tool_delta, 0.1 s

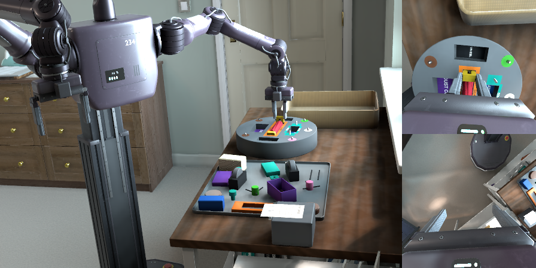R -379 378 1244, 0 100 0, 81 0 59, 110. L 274 676 2083, 0 100 0, 92 0 -38, 31. Base. Camera 778, -3 33 94, 100 9 0

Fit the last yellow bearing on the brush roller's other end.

R500500500500500500500 L500500507500500500469 B500500500
